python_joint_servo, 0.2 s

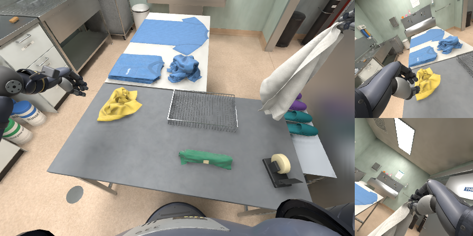R joints 86 107 -76 120 25 -20 71, 515 -494 1362, 81 -6 -58, 57 -7 82, 0, tips 14 38 125, 21 50 126, 2 49 126, -13 47 122, -27 49 109. L joints 27 52 -11 114 53 -73 32, 561 299 1142, 17 -25 -95, -98 0 -18, 12, tips 15 -34 124, 21 -60 126, 4 -60 125, -13 -61 121, -27 -63 109. Torso joints 829. Base. Head -6 54. Camera 123 -7 1531, 58 -6 -81, -10 -99 0
right.servo_j([1.506, 1.866, -1.321, 2.102, 0.440, -0.355, 1.232])
right.gripper.move(0.000)
right.move_thumb(0.014, 0.038, 0.125)
right.move_index(0.021, 0.050, 0.126)
right.move_middle(0.002, 0.049, 0.126)
right.move_ring(-0.013, 0.047, 0.122)
right.move_little(-0.027, 0.049, 0.109)
left.servo_j([0.468, 0.900, -0.184, 1.993, 0.919, -1.273, 0.559])
left.gripper.move(0.012)
left.move_thumb(0.015, -0.034, 0.124)
left.move_index(0.021, -0.060, 0.126)
left.move_middle(0.004, -0.060, 0.125)
left.move_ring(-0.013, -0.061, 0.121)
left.move_little(-0.027, -0.063, 0.109)
torso.move(0.829)
base.move(0.000, 0.000, 0.000)
head.move(-0.102, 0.948)

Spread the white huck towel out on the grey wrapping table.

right.servo_j([1.504, 1.854, -1.320, 2.096, 0.439, -0.352, 1.231])
right.move_thumb(0.020, 0.074, 0.106)
right.move_index(0.018, 0.029, 0.115)
right.move_middle(0.004, 0.039, 0.120)
right.move_ring(-0.013, 0.048, 0.122)
right.move_little(-0.027, 0.048, 0.109)
left.servo_j([0.474, 0.896, -0.190, 1.988, 0.923, -1.272, 0.551])
left.move_thumb(0.015, -0.033, 0.125)
left.move_ring(-0.013, -0.061, 0.122)
base.move(0.000, 0.000, -0.009)
head.move(-0.105, 0.947)
